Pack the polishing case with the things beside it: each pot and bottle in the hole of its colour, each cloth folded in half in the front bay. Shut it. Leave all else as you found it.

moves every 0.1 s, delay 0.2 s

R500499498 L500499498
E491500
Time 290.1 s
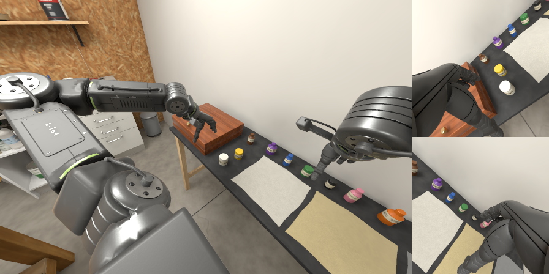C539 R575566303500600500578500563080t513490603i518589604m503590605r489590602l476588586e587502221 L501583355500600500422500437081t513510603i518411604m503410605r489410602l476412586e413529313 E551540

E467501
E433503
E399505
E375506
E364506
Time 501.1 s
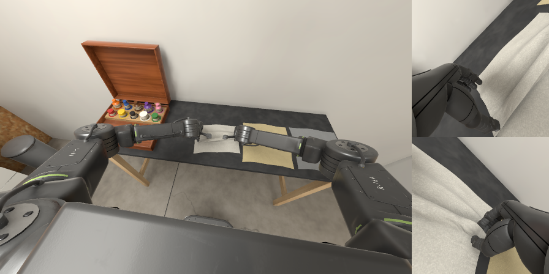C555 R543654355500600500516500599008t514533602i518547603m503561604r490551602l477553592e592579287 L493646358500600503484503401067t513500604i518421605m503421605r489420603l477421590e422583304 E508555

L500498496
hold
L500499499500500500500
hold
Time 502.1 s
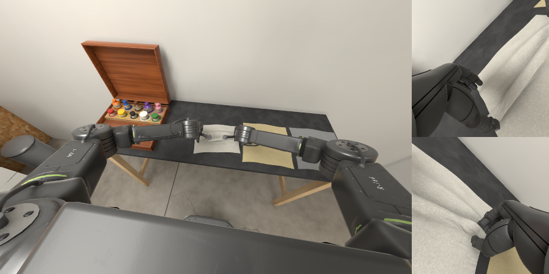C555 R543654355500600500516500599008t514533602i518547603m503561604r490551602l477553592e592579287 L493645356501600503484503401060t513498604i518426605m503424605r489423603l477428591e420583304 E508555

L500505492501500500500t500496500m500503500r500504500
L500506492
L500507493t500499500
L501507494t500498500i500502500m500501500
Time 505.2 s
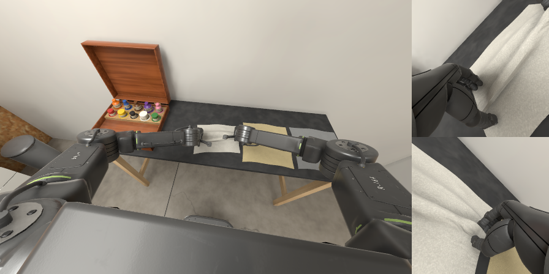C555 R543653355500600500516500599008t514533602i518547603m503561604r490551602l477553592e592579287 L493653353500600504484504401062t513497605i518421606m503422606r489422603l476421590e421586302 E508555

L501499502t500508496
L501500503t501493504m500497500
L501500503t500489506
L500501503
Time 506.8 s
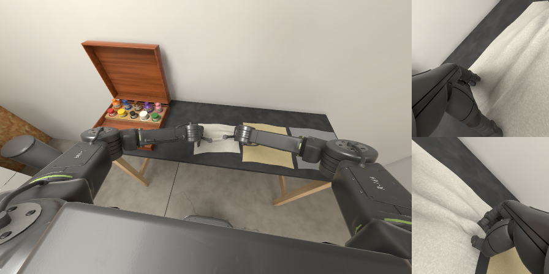C555 R543653356500600500516500599008t514533602i518547603m503561604r490551602l477553592e592579287 L494653357500600502484502401081t512509603i518412605m503413605r489410602l477414587e424586304 E508555

Lm500493499
hold
hold
hold
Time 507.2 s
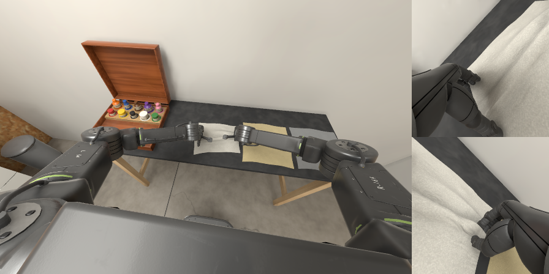C555 R543653355500600500516500599008t514533602i518547603m503561604r490551602l477553592e592579287 L494653358500600502484502401081t512510603i518412605m503409605r489410602l477414587e424586304 E508555

Lt501498500m500499500
hold
Lt501497500m499500500
hold
Lm500501500
Lm500501500
Lm500502500
hold
Lt500499501
Lm500503501
hold
Lt499499500m500503501
L500501499m500504501
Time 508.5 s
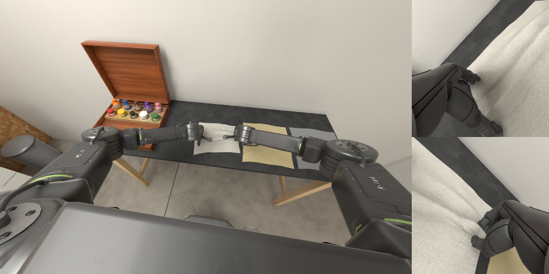C555 R543653355500600500516500599008t514533602i518547603m503561604r490551602l477553592e592579287 L494653358500600501484501401081t514507603i518412605m503408605r489410602l476413586e424585304 E508555

hold
hold
Lm500504501
Lm500505501
hold
hold
Lm500505501
Lm500506501
hold
hold
hold
Lm500506502
hold
hold
hold
Lm500506501
hold
Lm500507501
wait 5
Lm500507500
hold
hold
hold
Lm500504501
hold
hold
Lm501503501
hold
hold
Lm500503501
Lt501500500m500502501
hold
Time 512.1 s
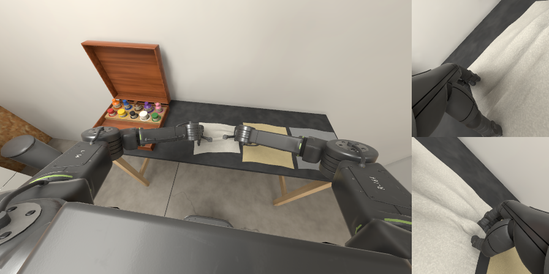C555 R543653355500600500516500599008t514533602i518547603m503561604r490551602l477553592e592579287 L494653358500600502484502401081t513507603i518412605m503412605r489410602l476413586e424585304 E508555

hold
L500501499t500494503i500502501m500504501r500503500l500502501
L500500499t499490502i500508501m500508500r500509500l500506503
L500498499t499487501i500512501m500512500r500513500l500510505
L500497499i500511500r500512500l500510503
L500496499t500491500i500509500m500512500r500505500l500505502
L500495498t500499500i500500499m500501500r500504500
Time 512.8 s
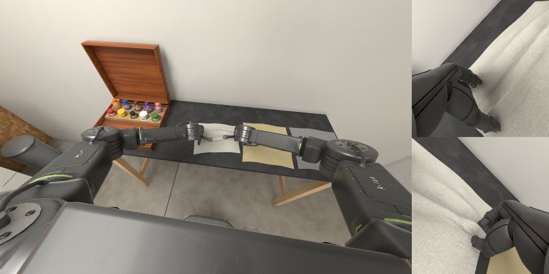C555 R543653355500600500516500599008t514533602i518547603m503561604r490551602l477553592e592579287 L494653358500600501484501401065t513499605i518422606m503420605r489421602l477422591e424585304 E508555

L500495497t501493500i500504500m500504500r500507500l500504500
L499496495t500499500i500501500r500502500l500502500
L499497494m500501500r500504500l500503500
L499498494t500496500i500504500m500502500r500504500l500503500
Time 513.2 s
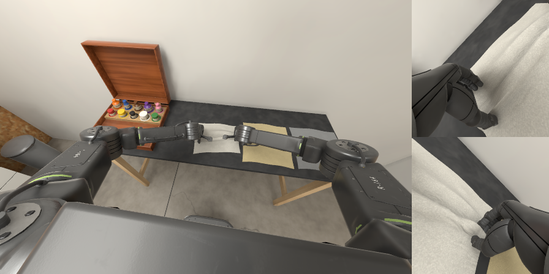C555 R543653355500600500516500599008t514533602i518547603m503561604r490551602l477553592e592579287 L494652357500600501484501401052t513492605i518428605m503426605r489429602l477428592e424585304 E508555

L499499494t500500499i500501500m500501500r500503500l500502500
L499500494t500495500i500502500m500502500r500502500l500502500
L499501494501500500500t500502500i500499500r500497500l500496500
L500502495
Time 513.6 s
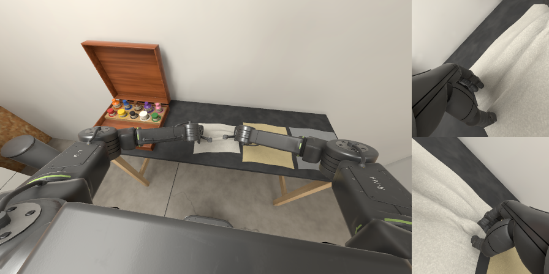C555 R543653355500600500516500599008t514533602i518547603m503561604r490551602l477553592e592579287 L494651356500600501484501401048t513490605i518430606m503428605r489432602l477431592e423585303 E508555

L500503496t500503500r500497500
L500503498
L500503498
L500502499
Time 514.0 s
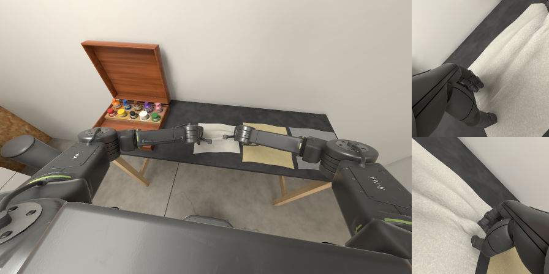C555 R543653355500600500516500599008t514533602i518547603m503561604r490551602l477553592e593579287 L494652354500600502484502401049t513491605i518430606m503429605r489429602l477427592e422585303 E508555

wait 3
L500500499
L500502499
L500503499
L500504499
hold
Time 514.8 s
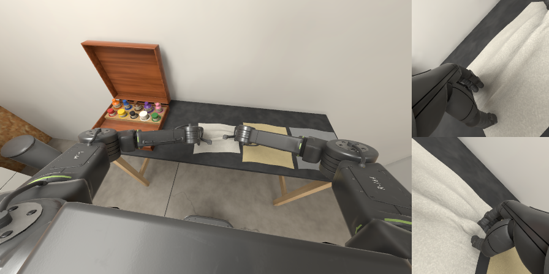C555 R543653355500600500516500599008t514533602i518547603m503561604r490551602l477553592e592579287 L494653354500600502484502401050t513492605i518430606m503429605r489429602l477427592e422586303 E508555

Lt500501500
L500503499
hold
hold
Lt501501500
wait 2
Lt501507500i500494500m500493500r500494500l500496499
L500502500501500499500t501514499i500488499m500486499r500489500l500492497
L500503501t501522497i500485499m500479498r500485500l500489495
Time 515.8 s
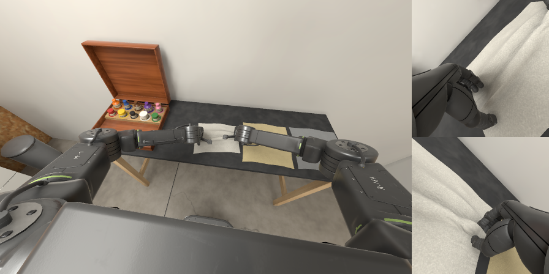C555 R543653355500600500516500599008t514533602i518547603m503561604r490551602l477553592e592579287 L494653355500600502484502401050t512492604i518430606m503429605r489429602l477427592e423586303 E508555

L500503501t502526495m500483499r500487500
L499503501t502523493i500494499m500493500r500492500l500494497
L500501501i500497500m500500501l499494497
L500501503t500502499i500497500m500502501l499494497
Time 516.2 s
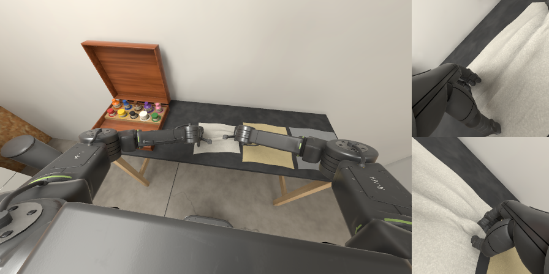C555 R543653355500600500516500599008t514533602i518547603m503561604r490551602l477553592e592579287 L494653355501600502484502401081t513508603i518414605m503410604r489414602l477419589e423586303 E508555

L500502503t500493504m500502501
L500502503499499500500t500490505
L500503503t499492504
L500503503
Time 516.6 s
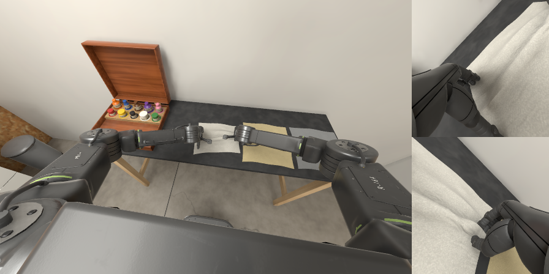C555 R543653355500600500516500599008t514533602i518547603m503561604r490551602l477553592e592579287 L494653356501600503484503401081t514519600i518411604m504411605r489410602l476413586e423586303 E508555

Rm500496500 L500503504t499496501m499499500
Rl500499500 L500503504t499496501m499498500
L500503504m499496500
L500503504498500500500t499496501m499494500
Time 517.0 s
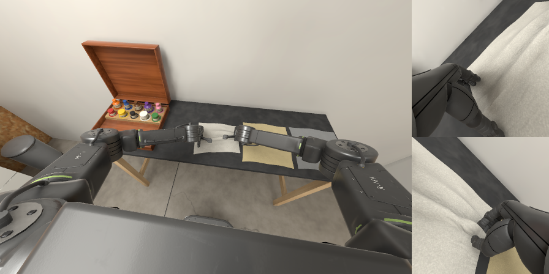C555 R543653356500600500516500599008t514533602i518547603m503561605r490551602l477553592e592579287 L494653357501600503484503401081t513513602i518412605m504414605r489410602l476412586e424586304 E508555

L500503504m499492500
L500503504m499491500
L500503503m499489500
Lt501500500m499487499
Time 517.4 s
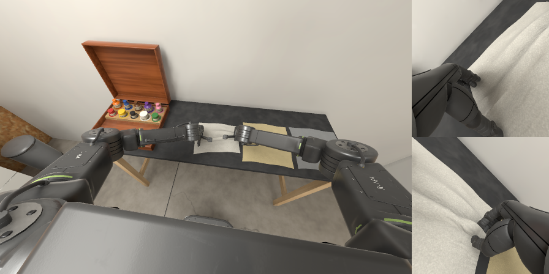C555 R543653356500600501516499599009t514533602i518547603m503562605r490551602l477552592e592579288 L494653358501600502484502401081t512510603i518412605m504417605r489410602l476412586e424586304 E508555

L499502502t501501500m499485499
Lt500502500m499485498
L499502501m499486498
Lt500501500m499491498
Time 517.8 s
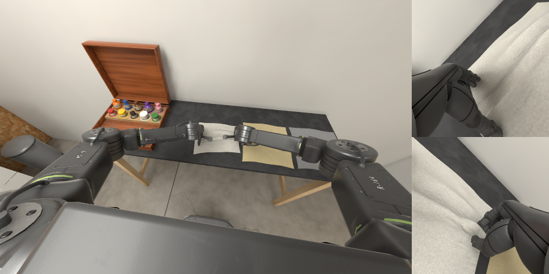C555 R543653356500600500516499599008t514533602i518547603m503561605r490551602l477552592e592579288 L494653359501600502484502401081t513509603i518412605m503415606r489410602l476412586e425586304 E508555

hold
Lm500499499
Lm501505500
Lm501508501
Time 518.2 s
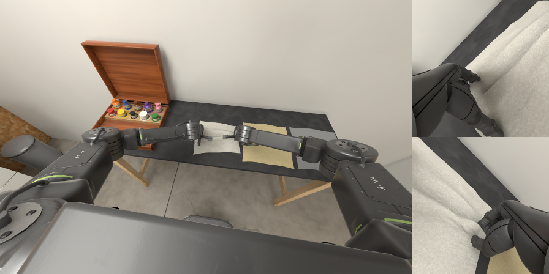C555 R543653355500600500516500599008t514533602i518547603m503560604r490551602l477552592e592579287 L494653359501600501484501401081t513511603i518412605m502401604r489410602l476412586e425586304 E508555

Lt500495501i500506500m501513501r500505500l500504502
L500499499t500489501i500511500m500516501r500511500l501508504
L500498499t500486501i500513500m500515501r500511500l501508504
L500495499t500485501i500507500m500514501r500511500l500506503
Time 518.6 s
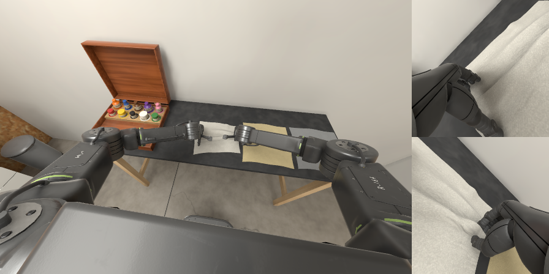C555 R543653355500600500516500599008t514533602i518547603m503561604r490551602l477552592e592579287 L494653359501600501484501401081t513509604i518415605m503409604r489413602l476415587e425586304 E508555

L500493500t500493501i500506501m500512501r500504500l500508502
L500491500t500494500m500505500r500505500l500504501
L500491500t500499500i500502500m500499500r500505500l500504501
L500491499t500494500i500503500m500499500r500506500l500504500
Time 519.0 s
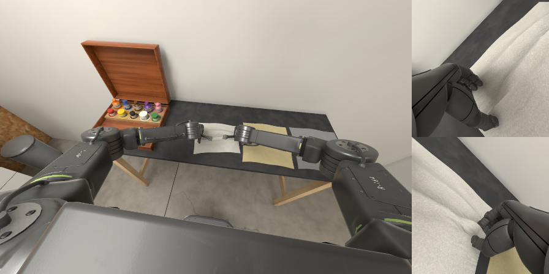C555 R543653355500600500516500599008t514533602i518547603m503561604r490551602l477552592e592579287 L494652358501600501484501401057t513496605i518426605m503426605r489425602l477425591e424586304 E508555

L500491500t500499500i500501500m500503500r500501500l500501500
L500491501t500497500i500501500m500502500r500503500l500503500
L501493503500501501500t500493500i500504500m500503500r500498500l500498500
L501497504t500501500i500499500m500501500l500499500
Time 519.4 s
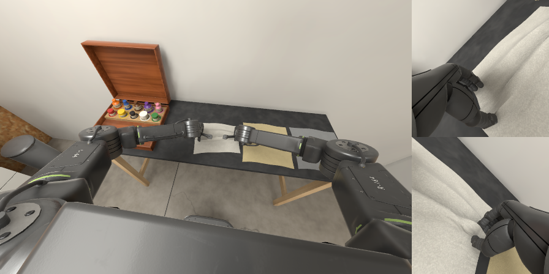C555 R543653355500600500516500599008t514533602i518547603m503561604r490551602l477552592e593579287 L494649359501600501484501401051t513492605i518429606m503427605r489430602l477428592e424585304 E508555

L501501505i500499500
L500504503l500499500
L500506502
L500507500
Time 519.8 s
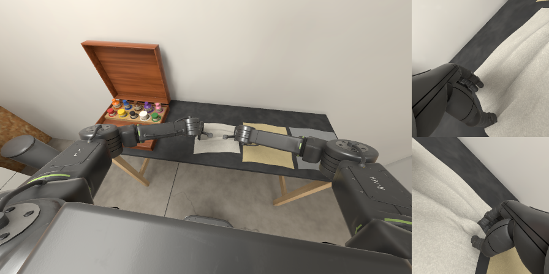C555 R543653355500600500516500599008t514533602i518547603m503561604r490551602l477552592e592579287 L494649360500600501483501401050t513491605i518429606m503428605r489428602l477427592e424584305 E508555

L500508499
L500507499
L500506499
L500504499
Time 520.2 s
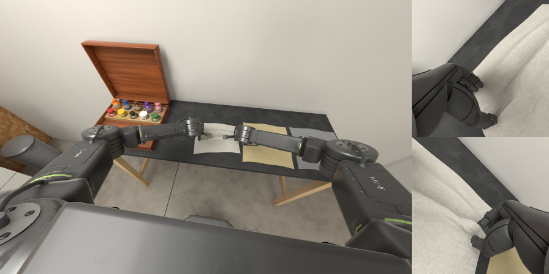C555 R543653355500600500516500599008t514533602i518547603m503561604r490551602l477552592e592579287 L494651361500600501483501401051t513492605i518429605m503428605r489428602l477426592e425585304 E508555

hold
L500501499
hold
hold
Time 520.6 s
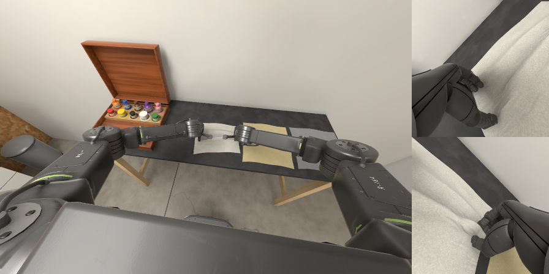C555 R543653355500600500516500599008t514533602i518547603m503561604r490551602l477552592e592579287 L494652360500600501483501401051t513492605i518429606m503428605r489428602l477426592e425586304 E508555

hold
L500500499
L500501499
L500502499
L500503500
L500503499
hold
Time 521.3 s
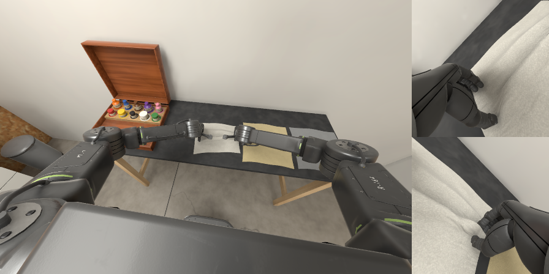C555 R543653355500600500516500599008t514533602i518547603m503561604r490551602l477552592e592579287 L494653360500600501483501401051t513492605i518429605m503428605r489428602l477426592e425586304 E508555

Rt499502500 L500502499t499500500
hold
Ri500499500
Rm500496500
Ri500498500r500499500 Lm501500500
Rl500499500
Rm501495500
Rt500502499
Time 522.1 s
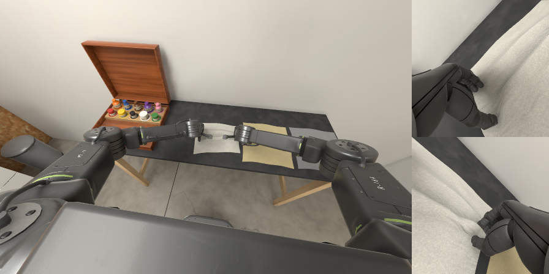C555 R543653355500600500516499599008t514533602i518547604m503561605r490550602l476551592e592579287 L494653361500600501484501401051t513493605i518429605m504429605r489428602l477426592e426586304 E508555

hold
Rt500503499i500498499 Lt500495500i500505500m500505500r500505500l500506500
L500502499501500500500t500490500r500510500
L500501499r500505500l500505500
L500501499502500500500t500501500i500505500m500505500r500505500l500505500
Rm500495499 Lt500501500i500505500m500505500
L500502500i500501500m500502500r500503500l500503500
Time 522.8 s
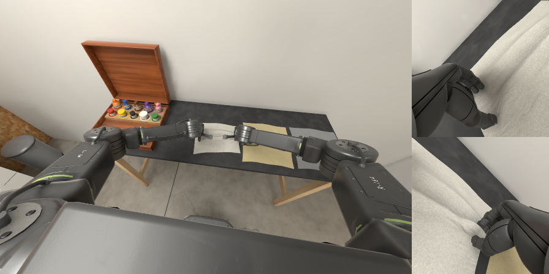C555 R543653356500600501516499599007t514534602i518547604m504561605r490550602l476551592e592579287 L494653361500600501484501401046t512492605i518433606m504433605r489435602l477432592e426586304 E508555

Lt500494500i500502500r500504500l500503500
L499502498501500500500t501488499i500504499m500501500l500503500
Lt500498500i500502500m500502500r500499500l501500500
L499502499502500500500t501498500i500501500m500501500r500499500l501500500
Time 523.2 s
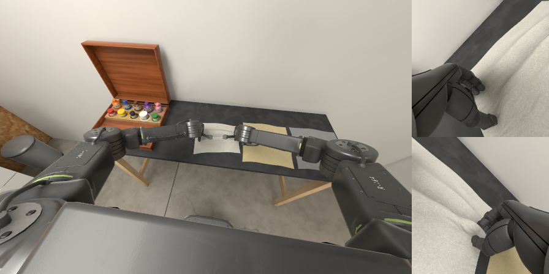C555 R543653355500600500516499599007t514534602i518547604m503560605r490550602l476551592e592579287 L494653361500600502484502401044t512493605i518437606m504436605r489439602l477437592e426586304 E508555

Lt501493500i500503500m500502500r500504500l500504500
Lt500496500i500499500m500501500r500499500l500499500
Lt500493500
Li500498500
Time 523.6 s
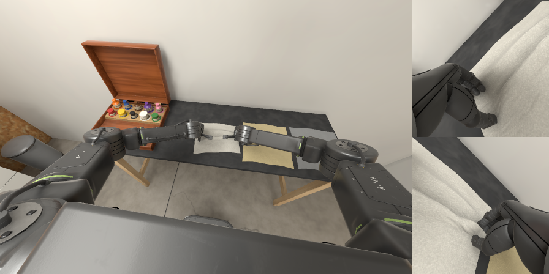C555 R543653355500600500516500599007t514534602i518547604m503560605r490550602l476551592e592579287 L494653361500600503484503401040t512492605i518440605m504438605r489440602l477439592e425586304 E508555

Lt500493500
Lt500496500i500501500r500503500l500502500
Lt501491499i500504499m500502499r500506500l500506500
Lt500494500i500502500m500501500r500504500l500504500
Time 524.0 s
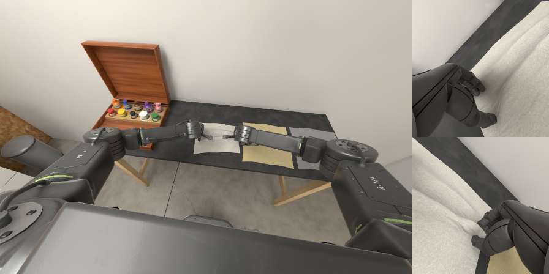C555 R543653356500600500516500599007t514534602i518547604m503560605r490550602l476551592e592579287 L494653361500600503484503401040t512491605i518439605m504439605r489438603l477437592e425586304 E508555

Lt501489499i500503500m500502500r500503500l500503500
L500502500500500500500t501485499i500504500m500502500
L500502501498500500500t500496500i500499500m500499500r500497500l500497500
R500503498 L500502501497500500500t501492500i500502500m500501500r500502500l500502500
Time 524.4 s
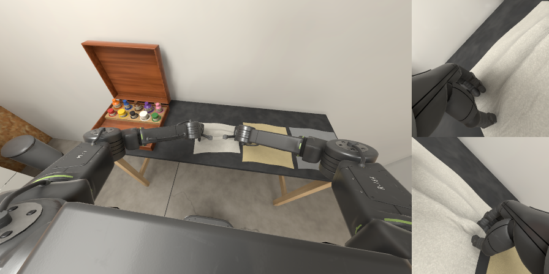C555 R543653356500600500516500599007t514534602i518547604m503560605r490550602l476551592e592579287 L494653361500600503484503401037t512490604i518442605m504440605r489443603l477442592e425586304 E508555

Li500495500m500498500r500495500l500495500
L500502500
Lt501491499
L500502500t501491499i500497500
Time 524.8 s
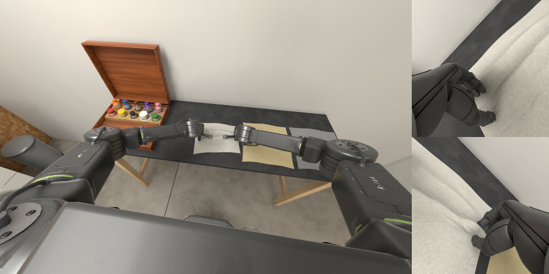C555 R543653356500600500516500599007t514534602i518547604m503560604r490550602l476551592e592579287 L494653361500600500484500401035t512488605i518442605m504440605r489441603l477439592e426586304 E508555

Lt501490499
Lt501490500i500498501m499499501
Lt501490499
Lt501490499m499498501
Lt501491499
hold
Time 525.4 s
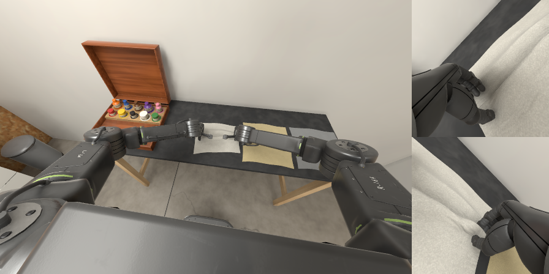C555 R543653356500600500516499599007t514534602i518547604m503560605r490550602l476551592e592579287 L494653361500600500483500401032t512484605i518439605m503439605r489438603l477437592e426586305 E508555

Lt500497499i500497500
Rt500501500i499499500m500496500r500501500l500501500 Lt500502500i500493500m500493501r500496500l500496500
Rt499495501i500504501m500497500r500504500l500504500 Lt500509500i500487500m501487500r500492500l500492500
Rt499488502i500510501m500498500r500508500l500508500 Lt500511500i501487500m501486500
Rt499487502i500511501m500499500r500509500l500508500 Lt500512500i501489499m501487500l500496500
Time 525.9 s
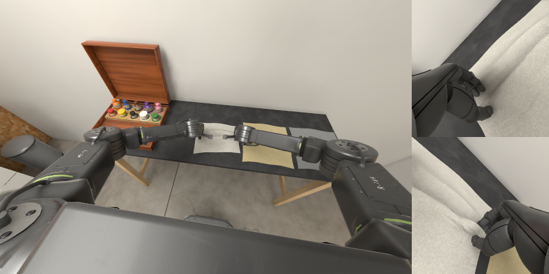C555 R543653356500600500516499599007t514534602i518547604m503560605r490550602l476551592e592579287 L494653361500600500483500401028t513479604i517438605m503439605r489437603l477436592e426586305 E508555

Ri500512502m500498501 L500503499t500510500
Rt500493501i500507501 Lt499509500
Rt500494501i500507501 Lt499508500i499504501m500496501
Rt500495501 Lt499508500i499506501
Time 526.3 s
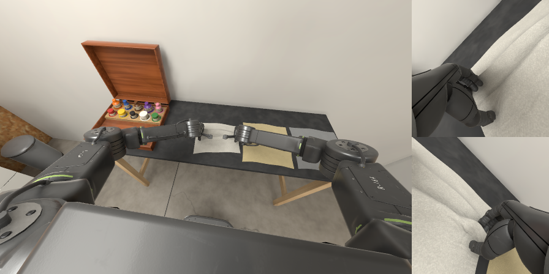C555 R543653355500600500516500599021t513524603i518555605m503560605r490559602l476560592e592579287 L494653361500600500484500401049t513488604i518425605m504427605r489430603l477428592e426586304 E508555

Lt500508500m499498501
Rt500496501m500497501 Lt500501501i500501500m499497501r500501500l500501500
Lt501491500i500503500m500500501r500502500l500502500
Rm500497500 Lt501485499i500505500m500502500
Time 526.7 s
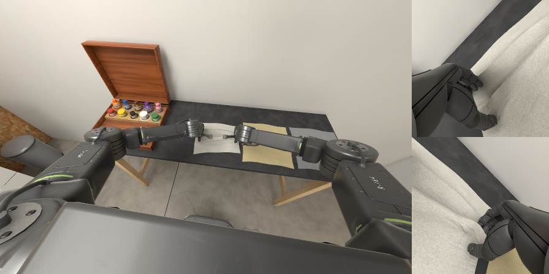C555 R543653356500600500516500599027t513521604i517560605m503560605r490560602l476560592e592579287 L494653361500600501484501401054t512494604i517427605m504427605r489430603l477428592e426586304 E508555

Ri500498500 Lt501484499i500505500m500503500
Ri500497500 Li500504500m500504500r500501500l500501500
Lt500493499m500505500r500503500l500503500
L499503499t500496500
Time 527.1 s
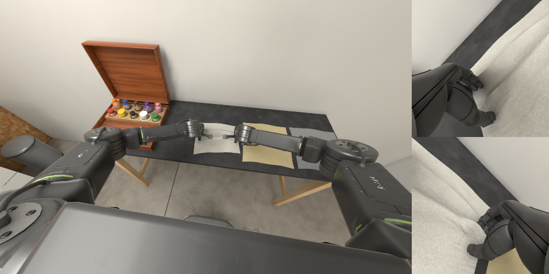C555 R543653356500600500516499599028t513519605i518562606m503559606r490560602l476560592e592579287 L495653361500600501483501401045t513486604i517431605m504427605r489432603l477430592e426586305 E508555

Rt500491500i500504500m500504500r500505500l501506500 Lt500499500i500502500m500504500l500501500
R500503497t500489500i500507500m500506500r500507500l501508500 Lt500507501i500498500m500501500r500496500l500496500
Rt500488500i500508500m500508500 Lt500513501i500495500m500498500r500492500l501494500
R500503498499500500500t500489499i500508499m501507500 Lt500515501i500494500m500497500r500491499l501494500
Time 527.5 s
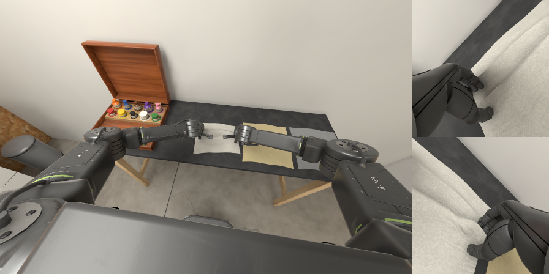C555 R543653356500600500516500599028t513519605i518560606m503559605r490561602l476562592e592579287 L494653361500600501483501401038t513481604i518432605m504428605r489435603l477433592e426586304 E508555

Rt500491499i500507499m501506500 Lt500517500i500494500
Ri500506500 Lt499518500m499497501r500497500l500497499
Rt500497501i500503501m500503501r500498500l500498500 Lt499518499i500499500
Rt501507501i500498501m500500501r500494500l500494500 Lt499516499m499497501
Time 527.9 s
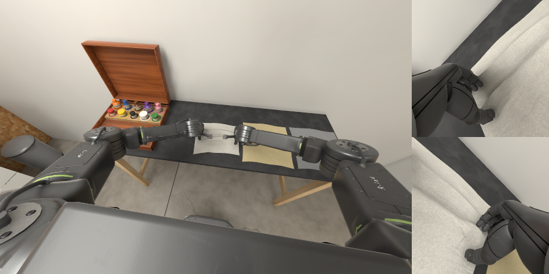C555 R543653355500600500516500599042t513510604i517566604m504564604r490566602l477568592e592579287 L494653361500600500484500401047t513486604i518426605m504427605r489426602l477426592e426586304 E508555

Rt501514499i500495500m500498500 Lt500510499
Rt501515499i500494500 Lt500499500m500499500r500502500l499499500
Rm500497500r500498500l500498500 Lt501489501i500503500m500502500r500506500l499503500
R500503499i500494500m500497501r500497500l500497500 Lt501484501i500505500m500503500
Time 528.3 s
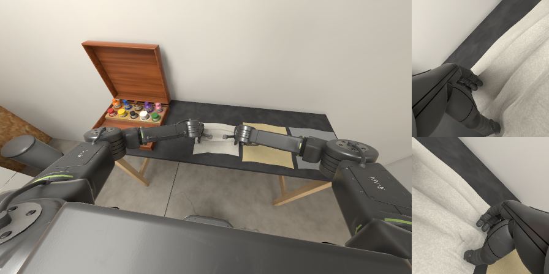C555 R543653355500600500516500599042t513511604i517565605m504565605r490562602l477563592e592579288 L494653361500600501483501401066t512504604i518425605m503425605r489425602l478426592e426586305 E508555

R500503498t500501500m500497501r500496500l500496500 Lt501485500i500506500
Rt499499500r500496500l500496500 Lm500504500r500503500l500501499
Rt499498501m500497500r500497500l500497500 Lt500491500r500503500l500502500
Rt499498501 Lt500494500i500504500m500505500r500504500l500503500
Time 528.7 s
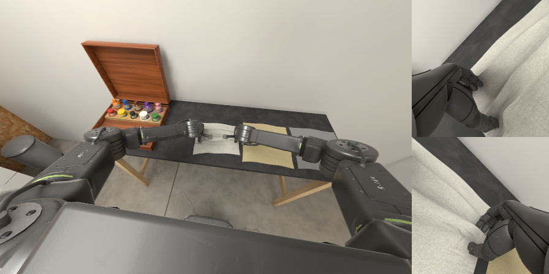C555 R543653356500600500516500599028t514522604i517563605m504562605r490558602l477560592e592579287 L494653361500600501483501401057t513496604i518428605m503426605r489430602l477429592e426586304 E508555

Rr500499500l500499500 Lt500496500i500503500l500503500
Rt500498500r500499500l500499500 Lt500497500r500503500
Rm500497500r500498500l500498500
Lt500498500i500502500
hold
Rt500498500i500498500m500498500r500502500l500502500 Lt500499500i500501500m500501500r500499500l500499500
Rt500493500i500504500m500503500r499509501l500508501 Lt500502500i500497500m500497500r500493500l500494500
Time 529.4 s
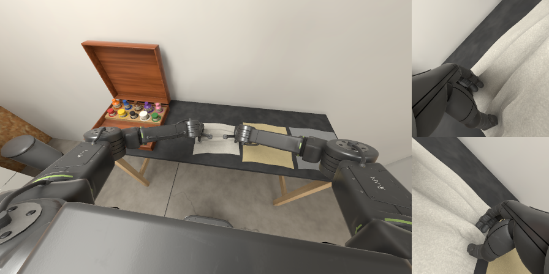C555 R543653356500600500516500599030t513519604i517561605m504562605r490553602l477555592e592579287 L494653361500600501483501401052t513494604i518429605m503429605r489436602l477434592e426586304 E508555

Rt500489500i500509500m500509500r500517500l499517501 Lt500506500i500492500m500493500r500486500l500488498
Rt500488500i500511500m500511500r500513500l500517499 Lt500508500i500491500m500492500r500486500l500488498
Rt500490500i500511500m500511500r500511499 Lt500509500i500491500m500492501l500492498
Rt500492500i501512500m500509500 Lt500509500i500495500m500493501
Rt500497500i501512500m499507501 Lt500509500i500499500
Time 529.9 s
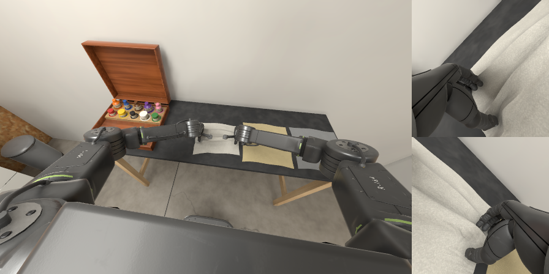C555 R543653355500600500516500599043t513510604i517565605m504567605r490568603l476572593e593579287 L494653361500600501484501401058t513495605i518424606m503424605r489423603l476422590e426586305 E508555

Rt500500501i501512500m499506501 Lt500506499m500494500
Ri501511500
Rt500502500i500510499 Lt500498500m500500501r500504500l500504501
Rt500501500i500504500m500502501r500498500l500501499 Lt500491501i500504500m500503500r500507500l501506502
